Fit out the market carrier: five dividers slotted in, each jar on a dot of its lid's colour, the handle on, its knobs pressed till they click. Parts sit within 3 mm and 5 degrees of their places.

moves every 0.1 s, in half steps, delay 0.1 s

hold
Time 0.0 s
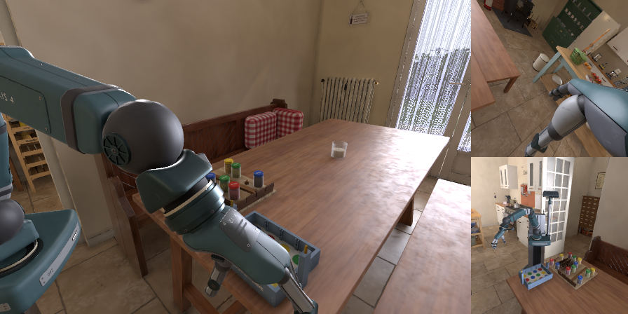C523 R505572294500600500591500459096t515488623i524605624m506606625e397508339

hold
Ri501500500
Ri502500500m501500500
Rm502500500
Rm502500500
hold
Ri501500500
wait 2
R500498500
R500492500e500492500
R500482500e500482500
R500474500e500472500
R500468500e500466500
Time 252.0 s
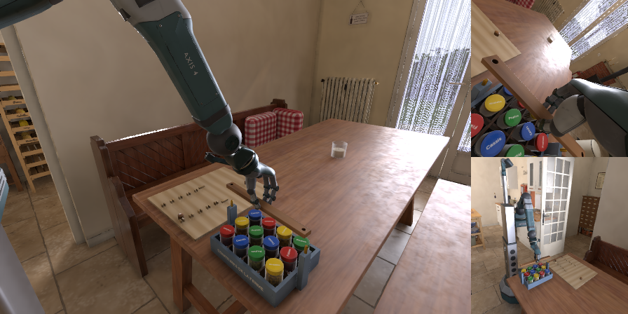C523 R517594384508599491577500564021t516528624i524564625m507564625e453466345

R501498502 B483499516
R502498499
hold
hold
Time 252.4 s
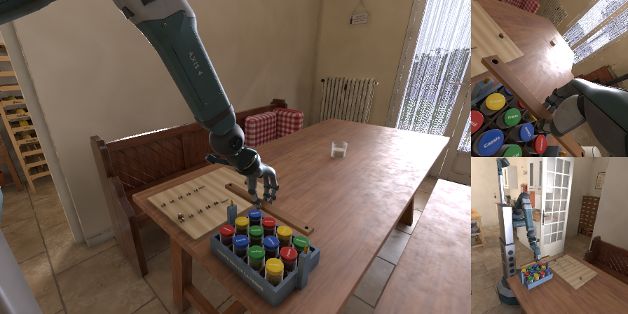C523 R518594383508599491574500567021t516528624i524564625m507564625e456466341

R498500501
hold
hold
hold
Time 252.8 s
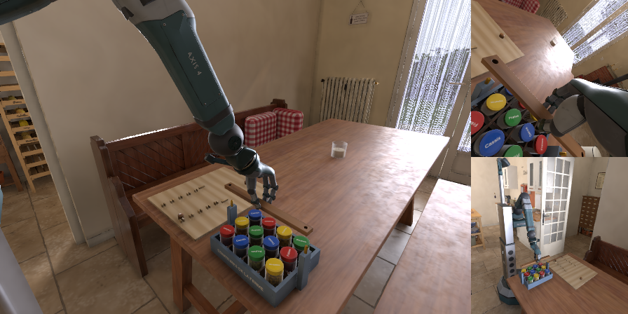C523 R518594384509599491574500567021t516528624i524564625m507564625e455466342

hold
hold
R501506497t503520494i498490497m499491497 B500500500
R503512496499500498500
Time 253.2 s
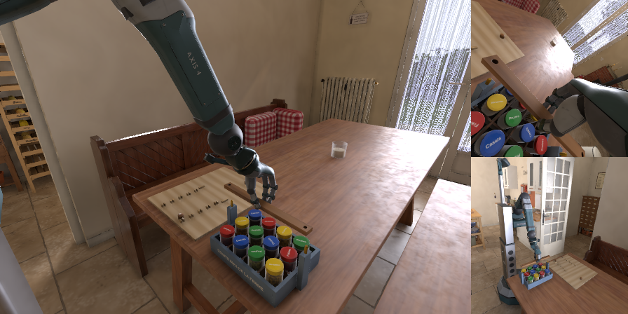C523 R517594384509599491574500567021t516528624i524564625m507564625e455466342

R505522496
R506528493501500497500
R504526494
R501518497
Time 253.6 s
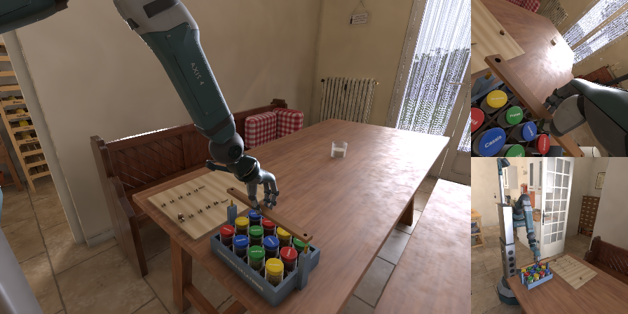C523 R519599383510599491574499567021t517528624i524564625m506563626e457469342

R500512500
R500508500
R500504500
hold
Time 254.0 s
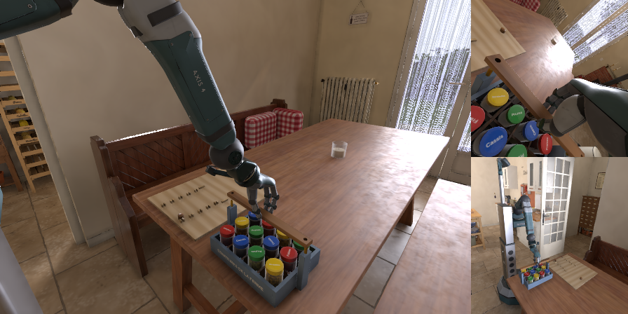C523 R519601383510599491574499567021t517528624i524564625m506563626e458472343

R500500500
Rt501520494
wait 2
R500496500497498499500
R500492500496496497500
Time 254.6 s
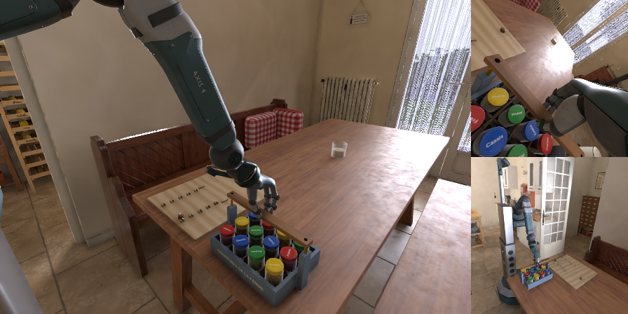C523 R519601383510599491574499567021t516528624i524564625m506563626e458472343

R500490500496494497500
R499492498496494497500
hold
R500502500
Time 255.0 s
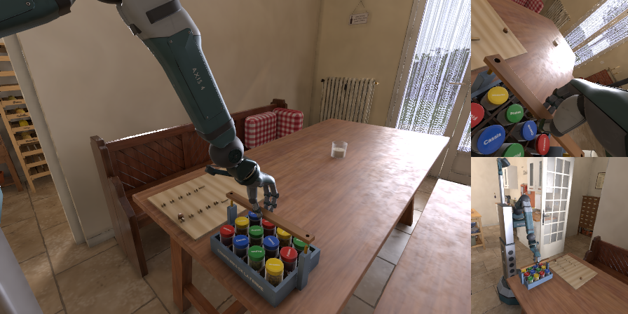C523 R519600383512599489571499570021t516528624i524564625m506563626e458471343

R500504500
hold
R500500500
hold
R500500500
hold
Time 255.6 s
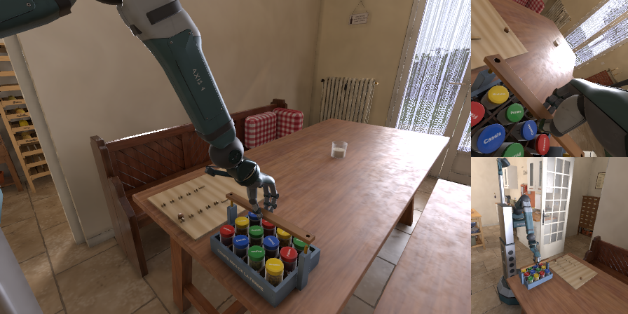C523 R519600383512599489571499570021t516528624i524564625m506563626e458471343

hold
R500508500501502502500t500520494
R500514500
R500518500503502501500
R500518500
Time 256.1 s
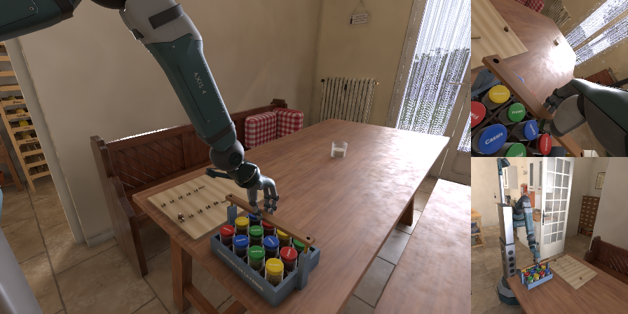C523 R519602383512599489572499570021t515528624i524564625m506564626e458473343

R499516498
R499512498500500500500
R499514498
R499518498
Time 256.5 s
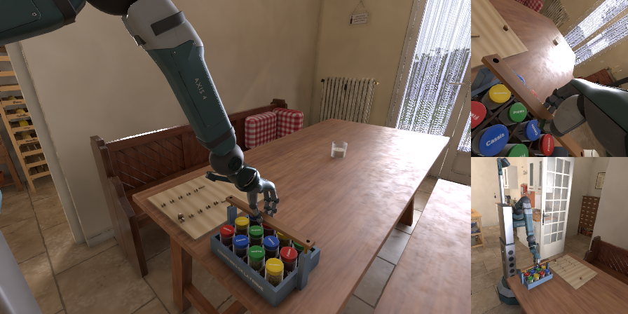C523 R519604383512599490572498569020t515528624i524564625m506563626e459475343

R499522498
R499524498
R497524499
R497522499
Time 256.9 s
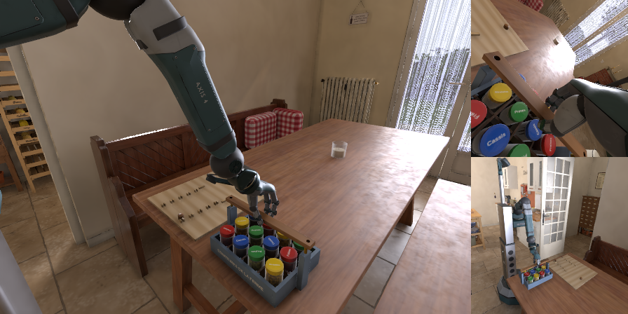C523 R519606383512599490572498569020t514528624i524563625m506563625e460476344

R497522499
R501508502i500496499m500494498
R500502500t501504499i500497500
Rt501504499i500496499m500496499
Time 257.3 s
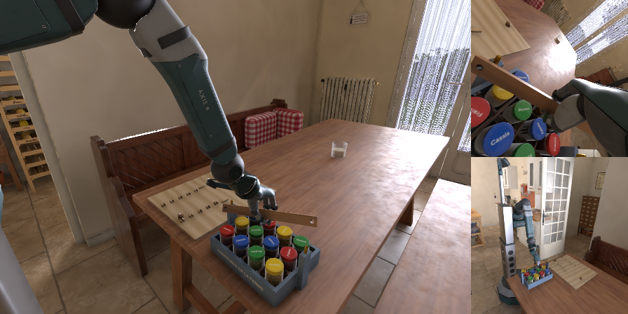C523 R519610383512599490572499569000t516545620i523555623m506554622e461479344

Rt501505498i499496499m500497499
Rt501507498i499495499m500496499
hold
Ri499495499
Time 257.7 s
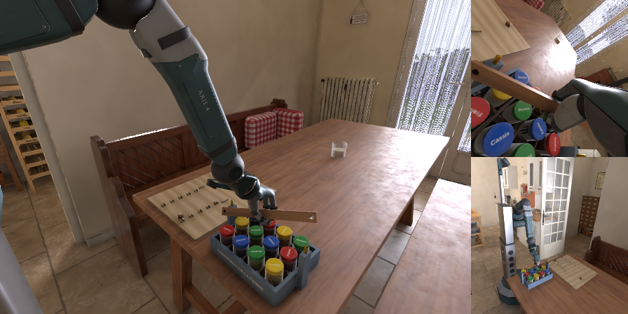C523 R519610383512599490572499569000t516545620i523554624m506552622e461479344

Rt501508497i499493498m499495498
R500498500498500501500
R499496498499500503500
R499492498498502505500t501509497
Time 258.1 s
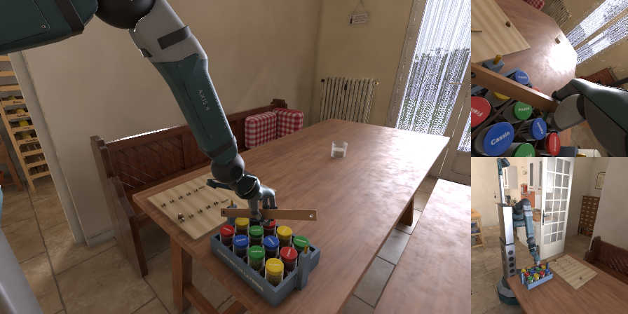C523 R519610383511599489572499569000t516545621i523553624m505551622e461479344

R497490499496502511500
R500486500495504513500
R499484498495506513500i499493497m500495498
R498484496494508516500
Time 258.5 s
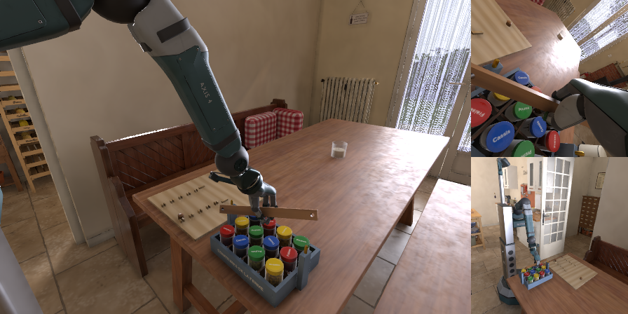C523 R518607382504599486574507567000t516545621i523553624m505551623e460477344

R498484496493508519500t501509496
R499480498492510521500t501510496
R497480499492510521500i498493498
R499482498492512521500
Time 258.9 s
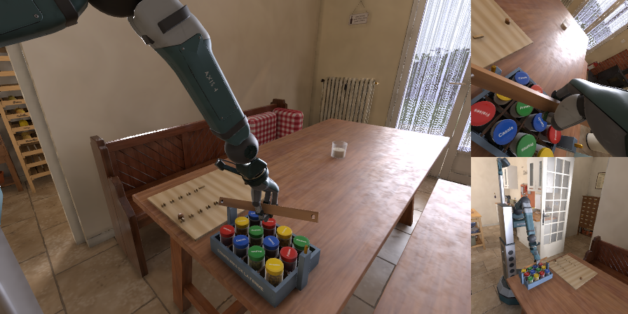C523 R517604382489598482576520562000t516545621i524553624m505550623e460475343

R498482496491512524500m500495498
R498484496490512525500
R499484498489510523500i499492497
R499486498489510523500
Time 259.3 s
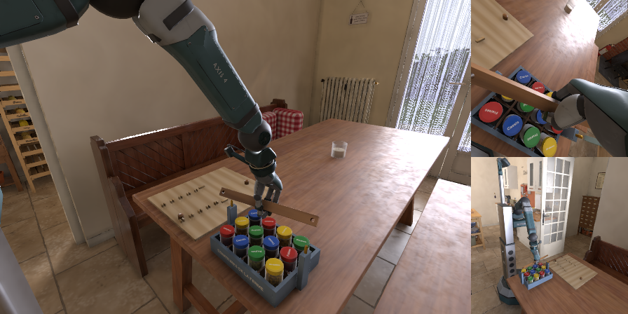C523 R516600381471593477576537553000t516545621i523553625m506550623e460476343

R499490498489512523500
R499494498490510520500t501511496m500494498
R499494498490510520500
R496496497489508519500
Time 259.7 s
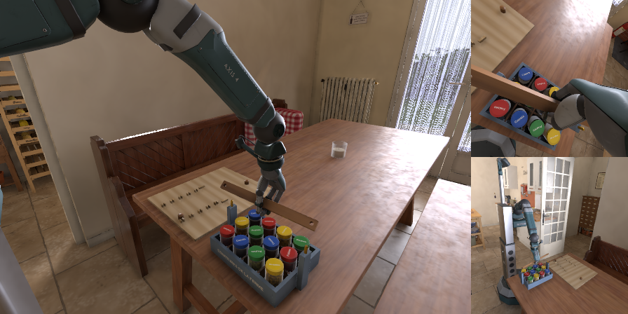C523 R516598380455585473573552544000t516545622i524552624m506550624e462480343

R499498498491508518500t501512495i497492497m499494497
R499498498490508516500i497491497
R499500498492506515500
R499498498493504512500i498491496
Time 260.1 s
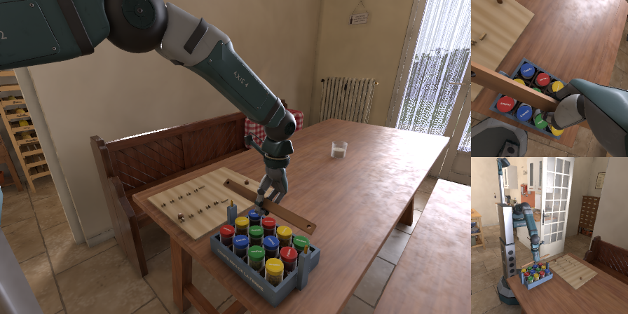C523 R515597380443577470568564536000t516545622i523552625m506549624e464487344

R500498500495504509500
R500498500496504506500
R500500500497502504500
hold
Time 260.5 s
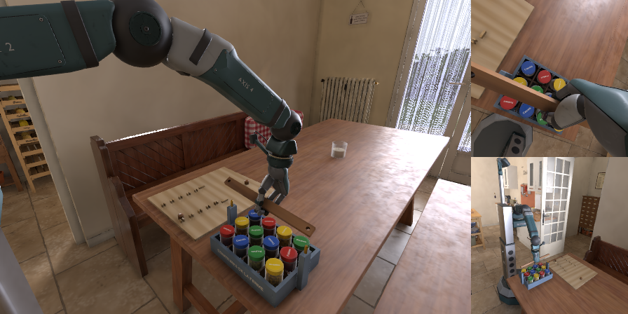C523 R515597380438572468565570531000t516545622i523552625m505549624e465492345

hold
hold
B500500503
B500500512
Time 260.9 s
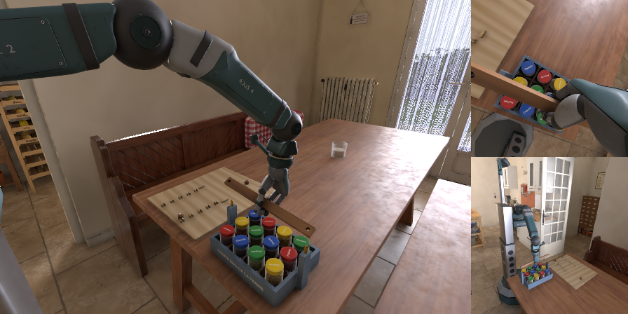C523 R514597379438571468564570531000t516545622i523552625m505549624e465493345

B500500527
R498498501 B500500541
R496498502i498491496 B500500553
B500500563
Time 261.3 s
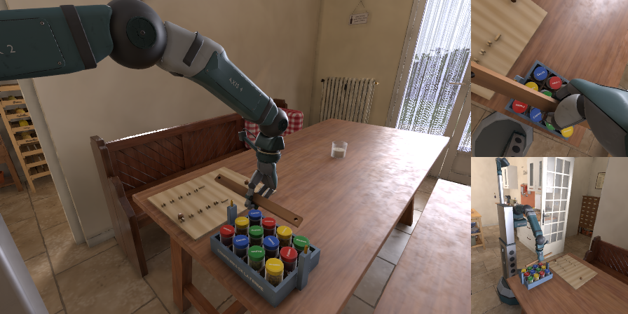C523 R506597389441571463561570536000t516545622i523552625m505549624e461493349

R499500503 B500500571
R499500503 B500500576
R498500501 B500500578
B500500577
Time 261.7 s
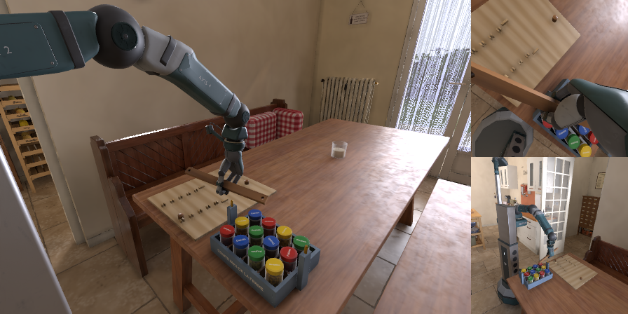C523 R483597408450571451553570548000t516545622i523552624m505549624e448493359

B500500574
B500500568
B500500560
B500500549
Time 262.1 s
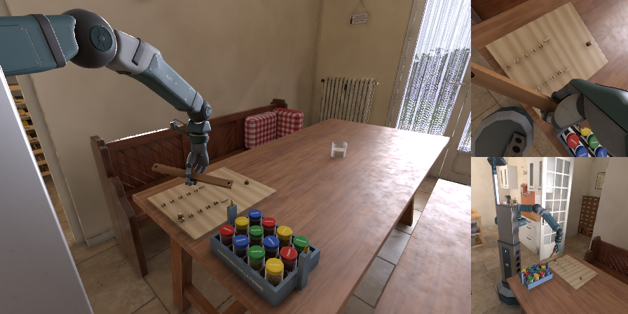C523 R457597423461571442541570558000t516545622i523552624m505549624e432493368

R502500499 B500500537
B500500523
R504500498 B499500508
B492500493
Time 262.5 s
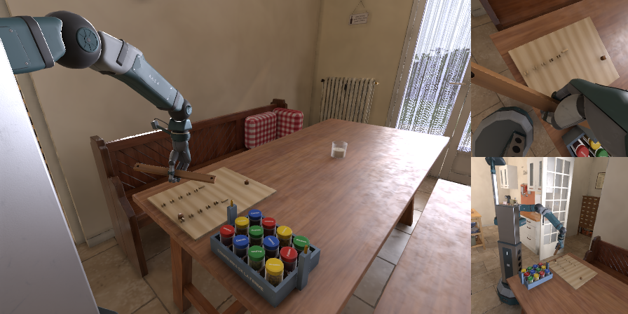C523 R444597427467571439535570562000t516545622i523552624m505549624e423493370

R504498498 B479500480
B463501467
R509500496 B451502457
R507500497 B443503450
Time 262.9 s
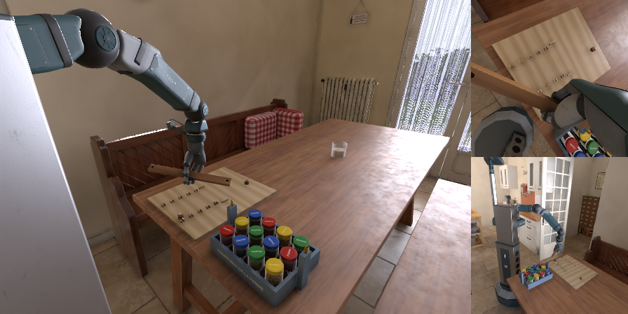C523 R463597421463571441540570560000t516545622i523552624m505549624e435493367

R504500498500502500500 B439503448
B438503448
B442503452
B450502458
